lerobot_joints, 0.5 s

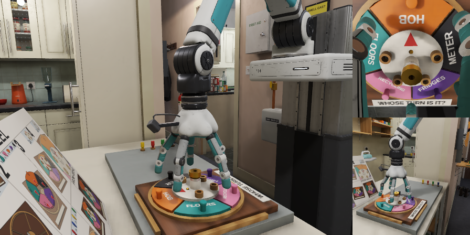R joints -21 51 96 0 32 165, 575 195 103, 0 0 -100, -81 -58 0, 144, tips 0 -83 149, 86 -28 146, 47 65 151, -45 62 151, -86 -28 146. Torso joints 838. Base. Camera 827 670 319, -39 -90 -16, -91 40 -3
{"j1.pos": -20.6, "j2.pos": 51.1, "j3.pos": 96.4, "j4.pos": 0.0, "j5.pos": 32.5, "j6.pos": 165.2, "grip.pos": 91, "thumb_x.pos": 0.0, "thumb_y.pos": -82.9, "thumb_z.pos": 149.5, "index_x.pos": 85.7, "index_y.pos": -27.8, "index_z.pos": 146.4, "middle_x.pos": 46.8, "middle_y.pos": 64.8, "middle_z.pos": 150.6, "ring_x.pos": -45.3, "ring_y.pos": 62.3, "ring_z.pos": 151.1, "little_x.pos": -85.6, "little_y.pos": -28.2, "little_z.pos": 146.2, "t1.pos": 838.1, "forward.pos": 0.0, "left.pos": 0.0, "turn_left.pos": 0.0}

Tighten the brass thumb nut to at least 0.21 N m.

{"j1.pos": -20.5, "j2.pos": 51.0, "j3.pos": 96.6, "j4.pos": 0.6, "j5.pos": 32.2, "j6.pos": 157.5, "grip.pos": 94, "thumb_x.pos": 0.0, "thumb_y.pos": -74.9, "thumb_z.pos": 146.9, "index_x.pos": 79.5, "index_y.pos": -25.7, "index_z.pos": 146.4, "middle_x.pos": 49.4, "middle_y.pos": 67.9, "middle_z.pos": 147.1, "ring_x.pos": -49.3, "ring_y.pos": 67.5, "ring_z.pos": 146.8, "little_x.pos": -79.6, "little_y.pos": -26.1, "little_z.pos": 146.6, "t1.pos": 838.0, "forward.pos": 0.0, "left.pos": -0.2, "turn_left.pos": 0.0}
